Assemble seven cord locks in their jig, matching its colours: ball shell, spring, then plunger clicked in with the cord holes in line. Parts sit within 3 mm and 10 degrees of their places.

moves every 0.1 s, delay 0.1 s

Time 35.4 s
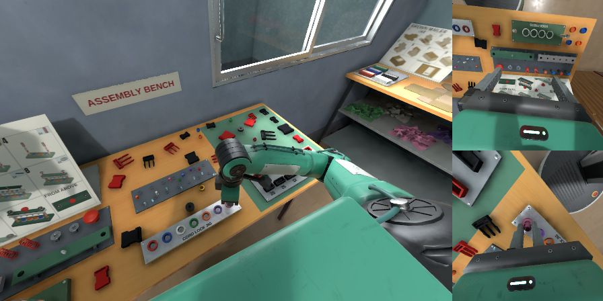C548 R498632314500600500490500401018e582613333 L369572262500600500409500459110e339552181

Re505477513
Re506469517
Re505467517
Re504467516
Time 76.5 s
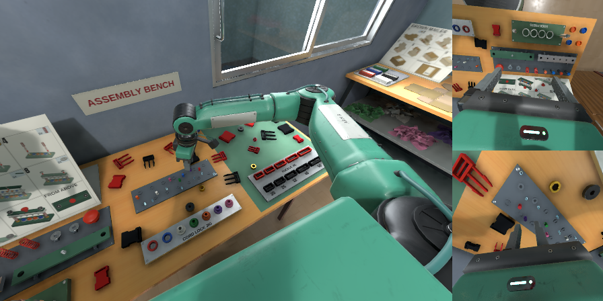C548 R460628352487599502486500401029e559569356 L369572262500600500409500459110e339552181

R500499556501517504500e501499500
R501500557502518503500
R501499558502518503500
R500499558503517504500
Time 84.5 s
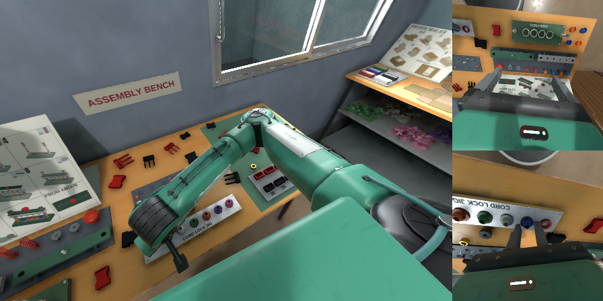C548 R449635289480597517436500423028e521584349 L369572262500600500409500459110e339552181

R510481513500496500500
R521486526499493499500
R530494538498490498500
R535498544498488497500e566483512
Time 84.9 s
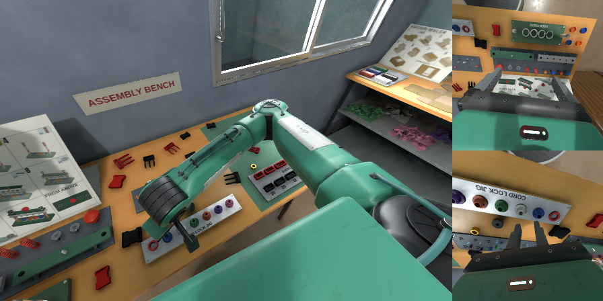C548 R456629297480597514443500418028e530579353 L369573262500600500409500459110e340552181

R535500545498487497500e567482507
R534500544499487497500
R534500545499487497500
R534500545499488497500
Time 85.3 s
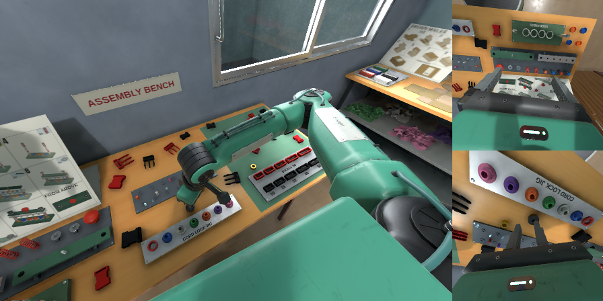C548 R470629316482598508460500409028e558572356 L369573262500600500409500459110e339552181

R535499546499488497500
R535499545499487497500
R534500545500487497500
R534500545500488497500e535488488
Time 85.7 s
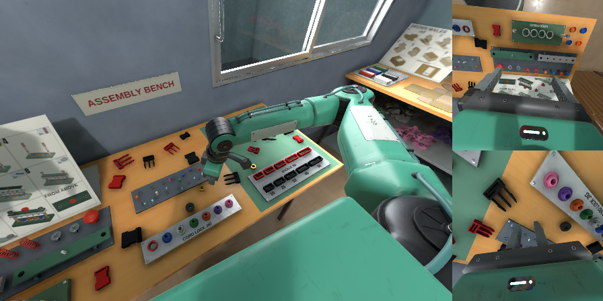C548 R483629334485599503475500403028e582567352 L369573262500600500409500459110e339552181

R535499546500488497500
R535499546500487496500
R534500545500487496500
R534500545501487497500
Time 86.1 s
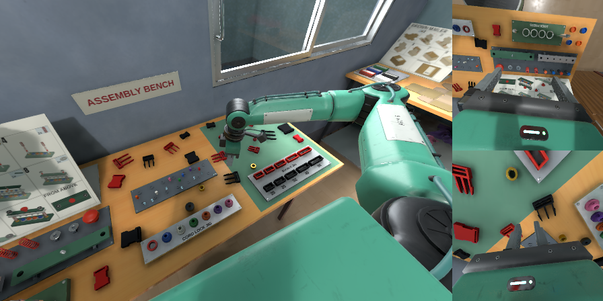C548 R500628356491600500496500400028e596563346 L369572262500600500409500459110e339551181

R535500546501487497500
R535499545501488497500e510495494
R534500546501488496500e507495496
R533500545501487496500e502497499
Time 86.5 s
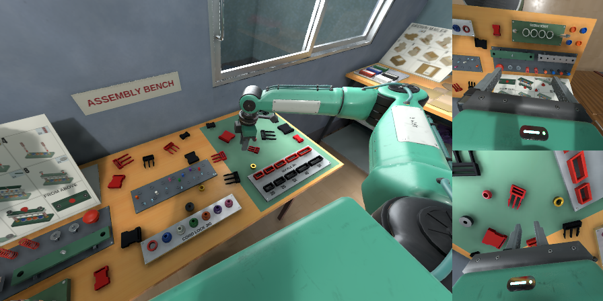C548 R515628376495600499514500401028e603562342 L369572262500600500409500459110e339552181

R532502543501488497500e500499500
R525505534501491498500
R518509523501493498500
R510510511
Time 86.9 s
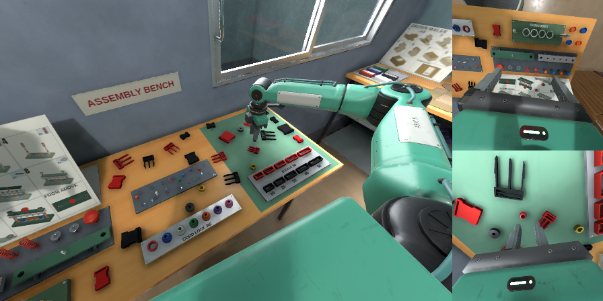C548 R527631392499600499530499404028e604561341 L369572262500600500409500459110e339552181

R504507504
R501504500501500500500
R500502499
hold
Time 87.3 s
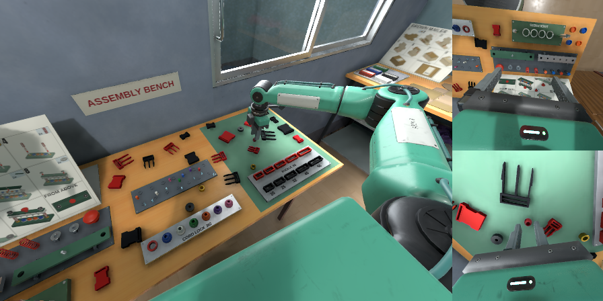C548 R529634395500600500532500405028e604562341 L369572262500600500409500459110e339552181

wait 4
R500499499
hold
hold
R500502499
R501506499
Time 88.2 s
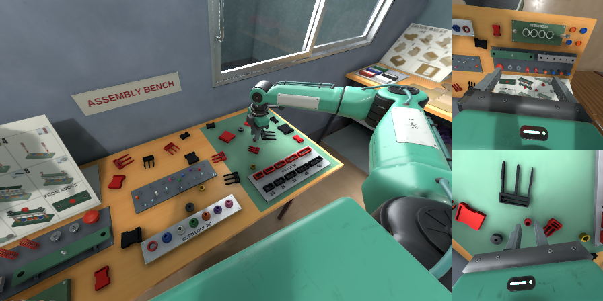C548 R529634395500600500532500405028e604562341 L369572262500600500409500459110e339552181

R501509499
R501510499
R501508499
R501504499
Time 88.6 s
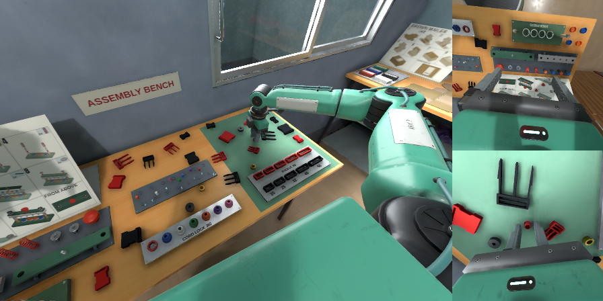C548 R529638394500600500532500405028e603564341 L369572262500600500409500459110e339552181

hold
hold
R500499499500500500488
hold
hold
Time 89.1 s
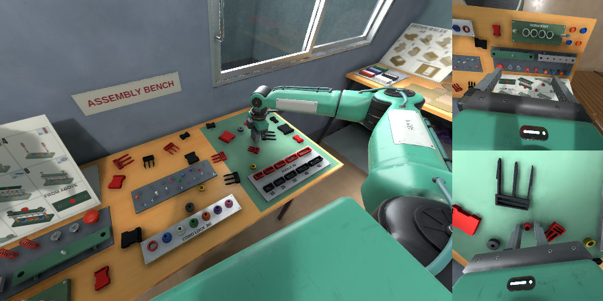C548 R529639394500600500532500405027e603564341 L369572262500600500409500459110e339552181

hold
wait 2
R501494500
R500488499
R497479495
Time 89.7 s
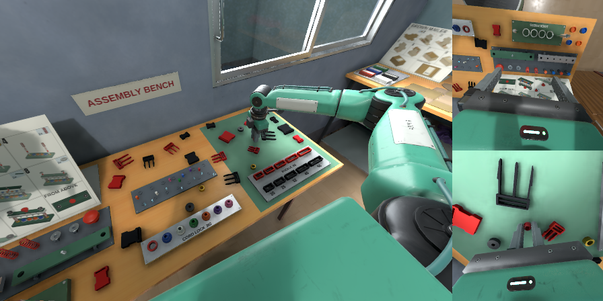C548 R529637394500600500532500405018e603564341 L369572262500600500409500459110e339552181

R493475489
R483480477500502500500e498490502
R474488465500503500500
R468494458500503500500
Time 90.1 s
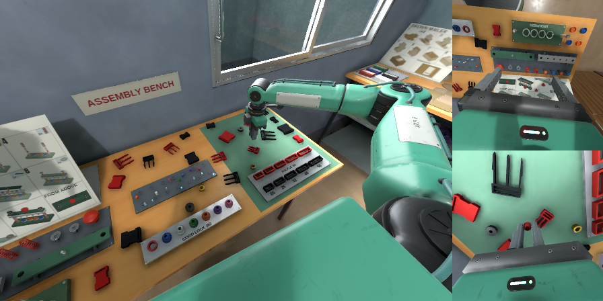C548 R523629388500600500530500405018e604561341 L369572262500600500409500459110e339552181

R467498456500503500500
R467500456500503500500
R467500456500503500500
R467499456499503500500e477502512
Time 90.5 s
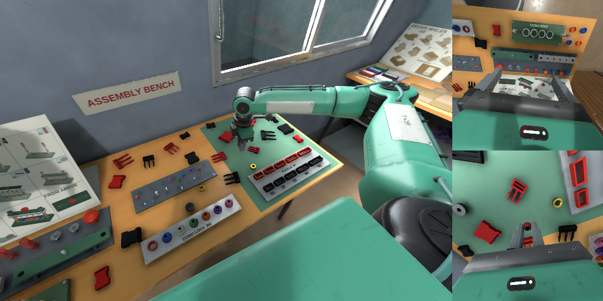C548 R509628369500600501526501403018e599561344 L369572262500600500409500459110e339552181

R467499456499503501500e475501512
R467499456500503501500e470501513
R468499456500503500500
R468499456500504500500
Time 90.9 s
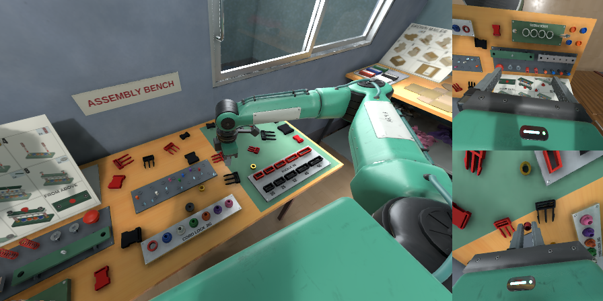C548 R494628350500600501521501402018e588561350 L369572262500600500409500459110e339551181

R467498457500504500500
R468500456499503500500
R468500457499503501500
R468499457500503501500
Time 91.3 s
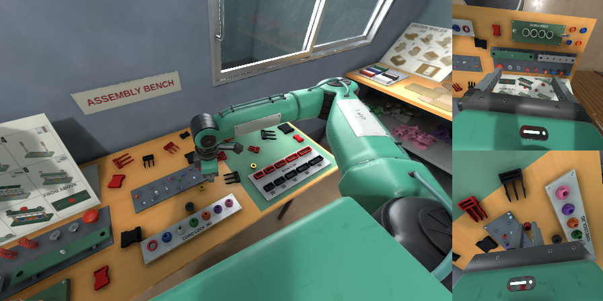C548 R480628332500600500516500401018e571563355 L369571262500600500409500459110e339551181

R467499456500503500500e449504505
R467499456500503500500e446502502
R468500457500503500500
R469500457500503500500
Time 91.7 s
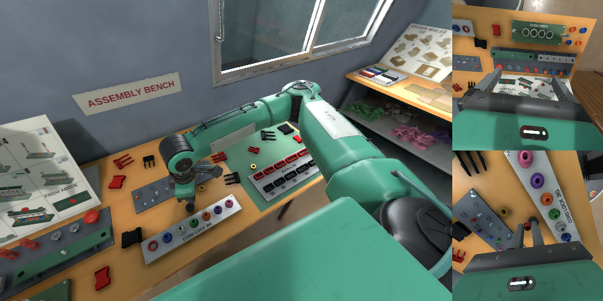C548 R465628313500600501511501401018e549566357 L369573262500600500409500459110e339552181

R468499457499503501500
R468499457499503501500
R469499458500503500500
R472500463500503500500
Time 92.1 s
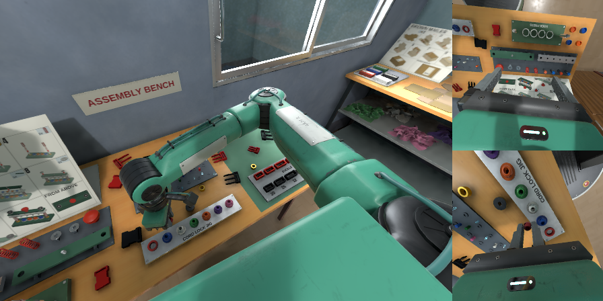C548 R450629295500600500506500400018e525570354 L369572262500600500409500459110e339552181

R477501469500502501500
R485504478500502501500
R492506487
R497506494
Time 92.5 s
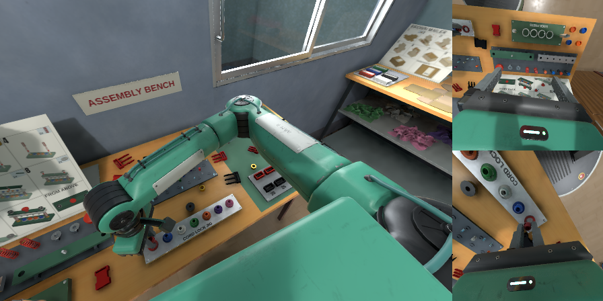C548 R441630283500600500503500400018e509572347 L369572262500600500409500459110e340552181

R499505498
R501503500
R501501500
hold
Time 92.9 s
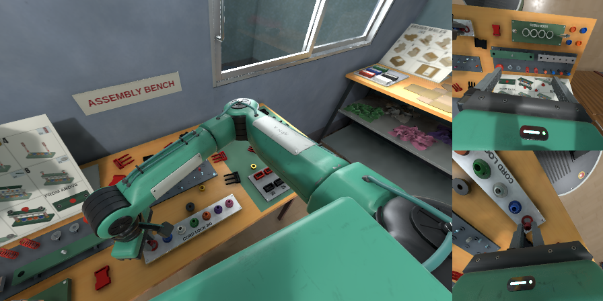C548 R441632282500600500503500400018e507574346 L369572262500600500409500459110e339552181

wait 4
R502500500
hold
hold
hold
R501502500e499497500
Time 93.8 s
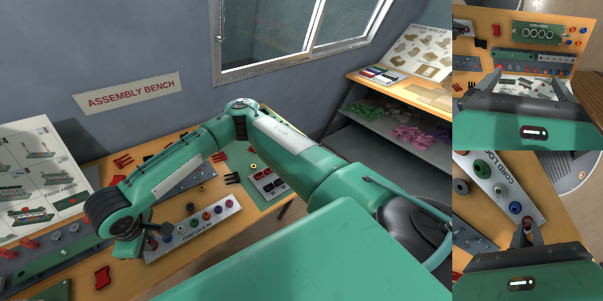C548 R441632282500600500503500400018e508574346 L369572262500600500409500459110e339552181

R502505500
R502508499
R501509499
R501507500
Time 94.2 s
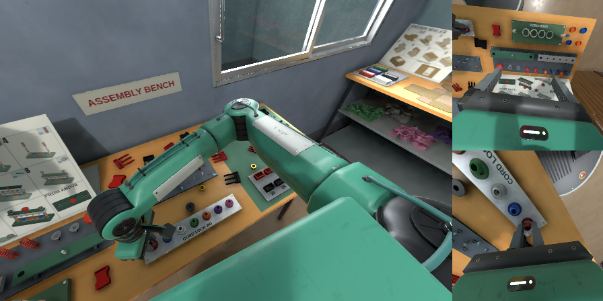C548 R441635282500600500503500400018e508574346 L369572262500600500409500459110e339552181

R501504500
hold
R501500499500500500510
hold
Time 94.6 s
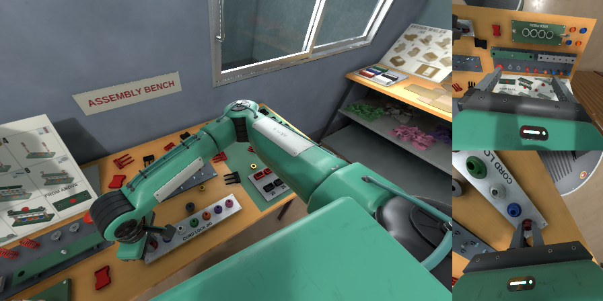C548 R441637283500600500503500400018e508575346 L369572262500600500409500459110e339552181

hold
hold
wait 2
R501495500
R501490500
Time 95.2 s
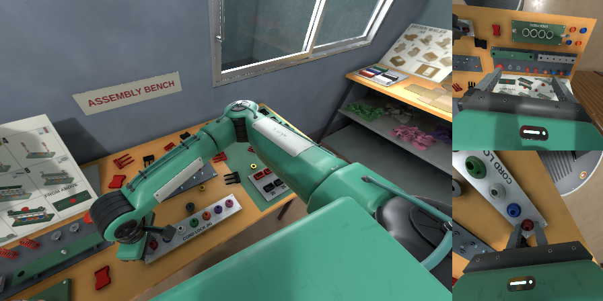C548 R441637282500600500503500400028e508575346 L369572262500600500409500459110e339552181

R500484503
R497482509500500500487
R490486522500499500500
R484493534
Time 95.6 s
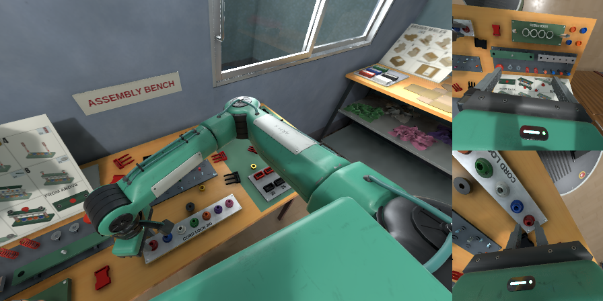C548 R440631284500600500503500400022e508572347 L369572262500600500409500459110e339552181

R480498543500499500500
R479499545
R480501543501499501500
R482504538501499501500
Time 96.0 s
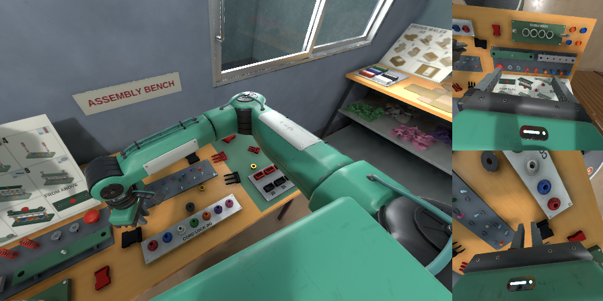C548 R432629301501600500505500400015e511570349 L369572262500600500409500459110e339552181

R487507528e500500500
R493508517500499500500
R497507508
R500506502
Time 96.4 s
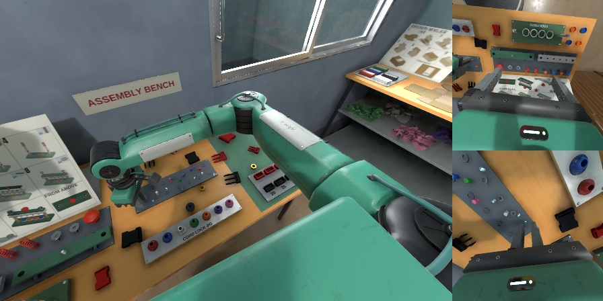C548 R426632314500600500506500400015e512570349 L369572262500600500409500459110e340552181

R501504499
hold
hold
R501499500
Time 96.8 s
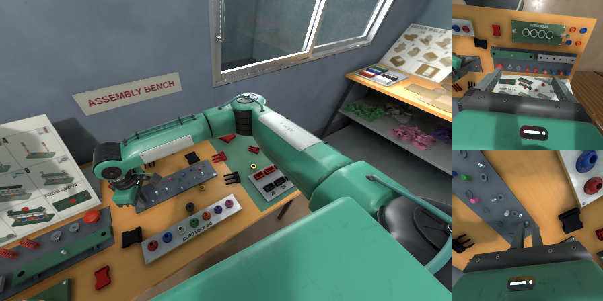C548 R425634314500600500506500400015e512571349 L369572262500600500409500459110e340552181

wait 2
R501501500
R501504500
R501506500
R501507500
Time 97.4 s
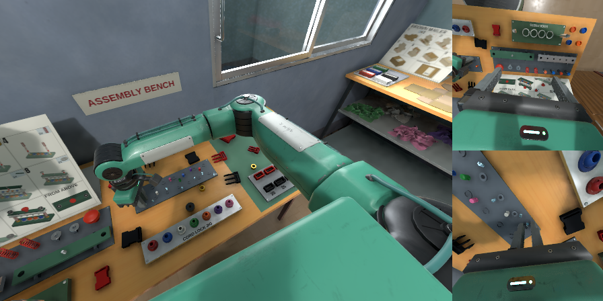C548 R425636315500600500506500400015e512572349 L369572262500600500409500459110e340552181

R501505500
R501502500
hold
R501500499500500501491
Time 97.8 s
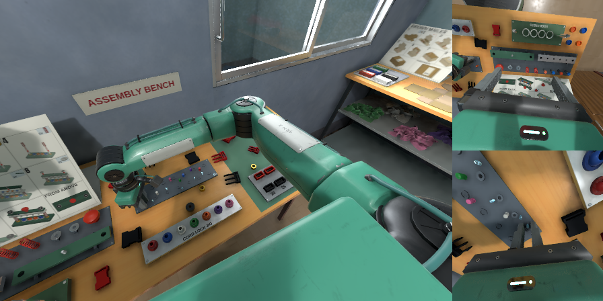C548 R425638315500600500506500400015e512573348 L369572262500600500409500459110e340552181

hold
R502499500
hold
hold
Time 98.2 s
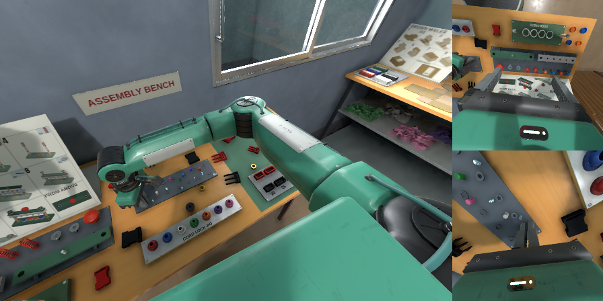C548 R425638315500600500506500400005e512574348 L369572262500600500409500459110e340552181

hold
R501494499
R501488499
R503479495
R507475489
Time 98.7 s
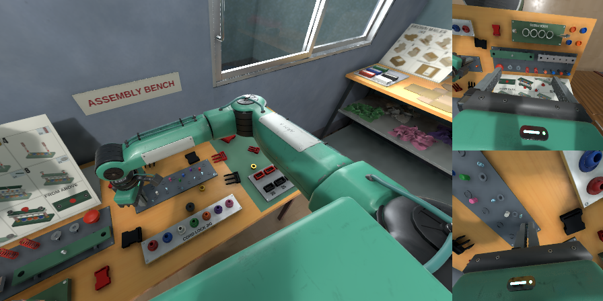C548 R426635315500600500506500400005e512572349 L369572262500600500409500459110e340552181

R514479474500499500500e499490501
R520488461e498494500
R524494453500498499500e493499497
R525498452e492504496
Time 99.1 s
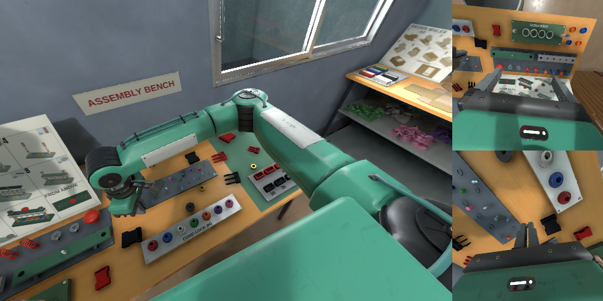C548 R432627302499600500507500400005e512568349 L369572262500600500409500459110e339552181

R522500458500499500500e491505495
R518501465500499500500e491505495
R513503474e492503496
R508504485e495504497
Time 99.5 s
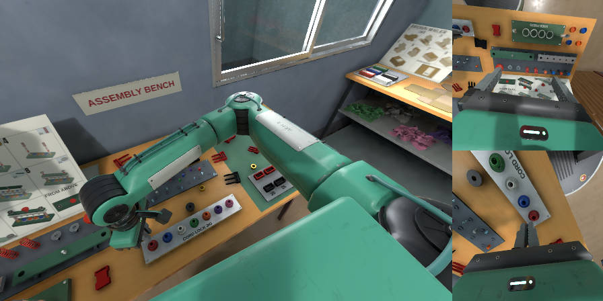C548 R440628285500600501509501400005e509570348 L369572262500600500409500459110e339552181

R505504493
R502503497
R501502499
hold
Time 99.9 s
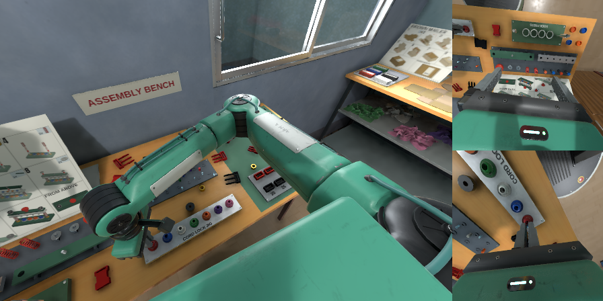C548 R441630282500600501509500400005e507571347 L369572262500600500409500459110e339552181

hold
hold
R501502500
R501504500
R501507500
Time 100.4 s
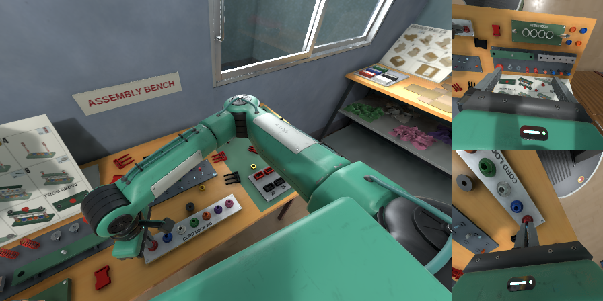C548 R441631282500600501509501400005e507572347 L369572262500600500409500459110e339552181

R501508500
R501506500
R501502500
hold
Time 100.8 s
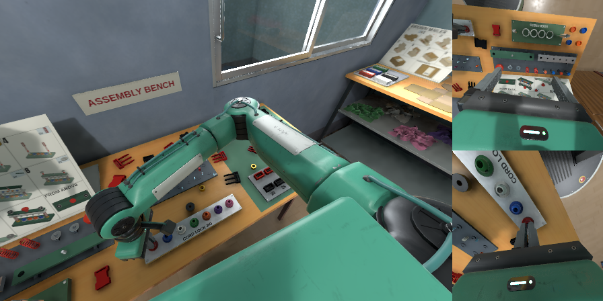C548 R441634282500600501509500400005e508573347 L369572262500600500409500459110e340552181

R501500499500499500510
hold
hold
hold
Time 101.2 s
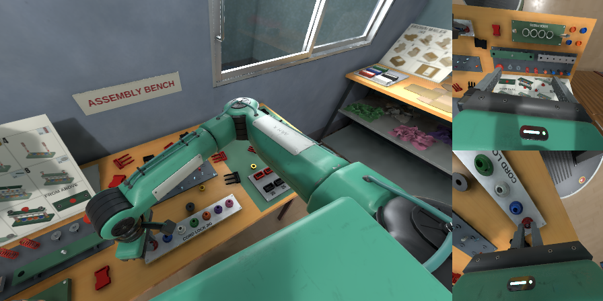C548 R441634282500600500510500401015e508574346 L369572262500600500409500459110e339552181

hold
hold
hold
R501498500
R501495500
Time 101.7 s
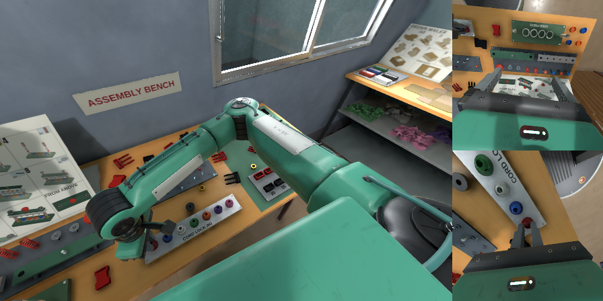C548 R441634282500600500510500401015e508574346 L369572262500600500409500459110e339552181

R501491500
R501490502
R499490508500498500500
R494494522500493500500
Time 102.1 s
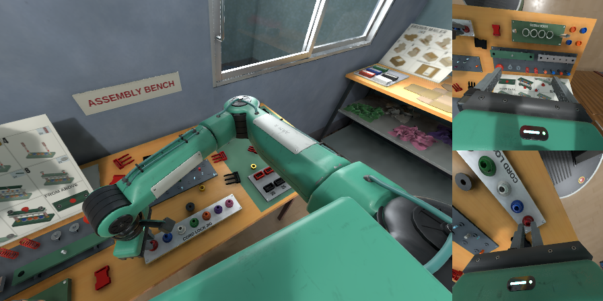C548 R441631283500600501510501401015e508572347 L369572262500600500409500459110e340552181

R490498537500488501500
R488499546500486501500
R487499549500485500500
R486501546500485500500
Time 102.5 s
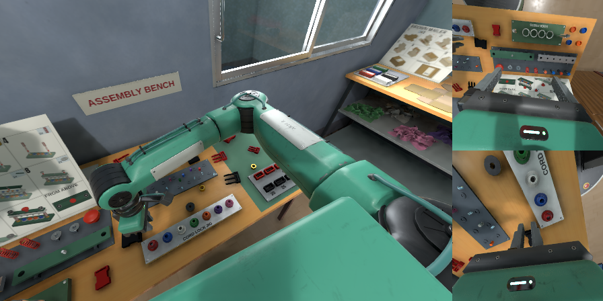C548 R437630297500600500525500403015e513569350 L369572262500600500409500459110e339552181

R487503543500486500500e506494503
R491506532500490500500
R495508520501493501500
R499509509
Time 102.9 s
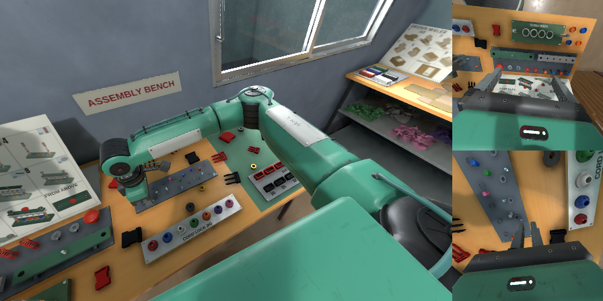C548 R431631315501600500543499410015e517568351 L369572262500600500409500459110e340552181

R501507503
R501504500500500500500
hold
hold
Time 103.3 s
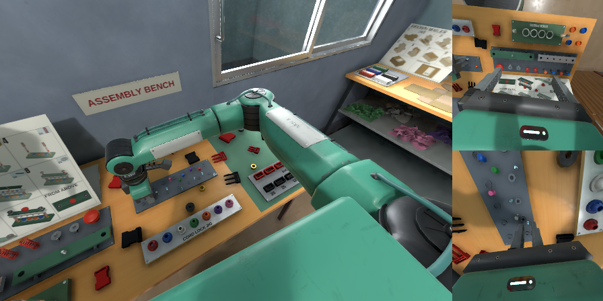C548 R431634318500600500546500411015e517569351 L369572262500600500409500459110e339552181

hold
R502502499
R502504499
R501506500
R501507500
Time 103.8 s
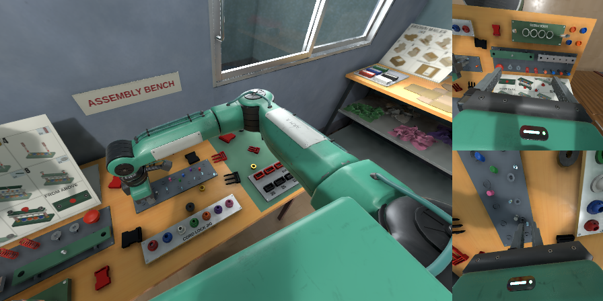C548 R431635318500600500546500411015e517570351 L369572262500600500409500459110e340552181

R501505499
R501502499
hold
R501499500500500500491
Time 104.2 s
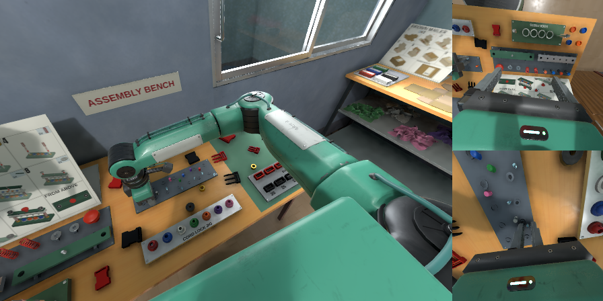C548 R431638318500600500546500411015e517571351 L369572262500600500409500459110e340552181

R501499500
hold
hold
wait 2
R501494499
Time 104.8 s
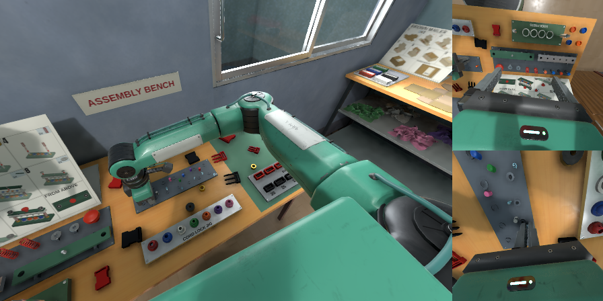C548 R431638318500600500546500411005e517571351 L369572262500600500409500459110e339552181

R502488499
R504479496
R508475490
R517480476
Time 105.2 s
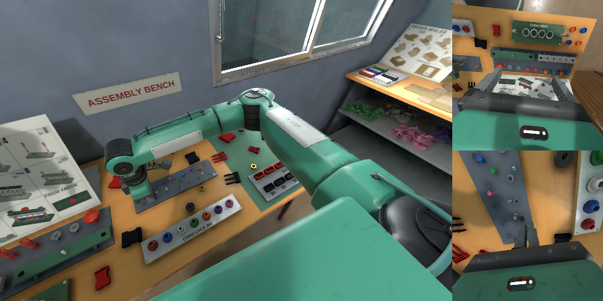C548 R432632316500600500546500411005e517569351 L369572262500600500409500459110e340552181

R525488464e504495502
R529494458e502497501
R530498456
R527500460
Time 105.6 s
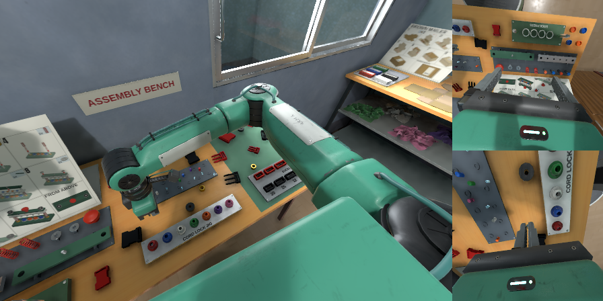C548 R442627301500600501546501411005e519566352 L369572262500600500409500459110e339552181

R523501467
R516503477
R510504486
R505504493
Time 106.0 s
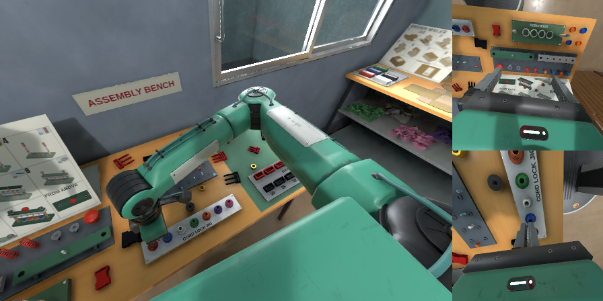C548 R450629289500600501546501411005e518568352 L369572262500600500409500459110e339552181

R502503498
R501502500
R501501500
hold
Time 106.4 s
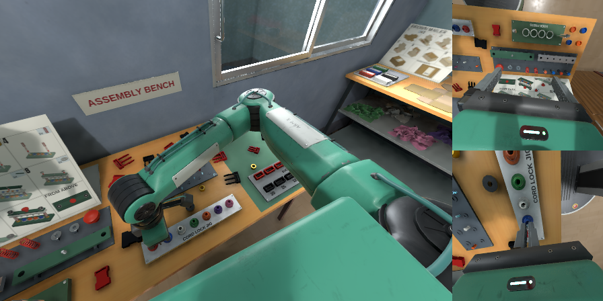C548 R450630288500600500546500411005e518569351 L369572262500600500409500459110e339552181

hold
R501501499
R501504499
R501507499
R501507500
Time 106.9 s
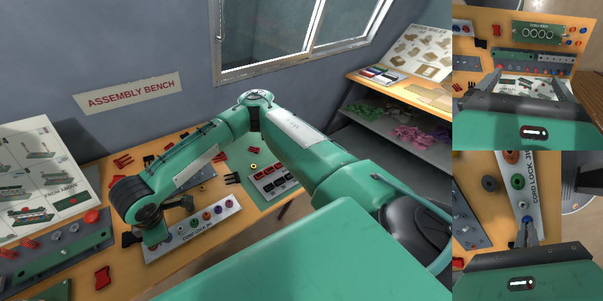C548 R450631288500600500546500411005e518570351 L369572262500600500409500459110e339552181

R501505500
R501503500
hold
R501499499500500500510
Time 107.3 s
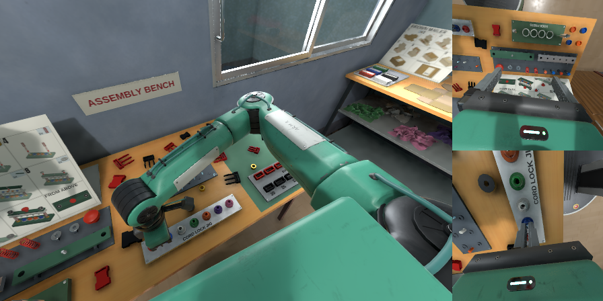C548 R450634288500600500546500411005e518572351 L369572262500600500409500459110e339552181

R501499499
hold
hold
hold
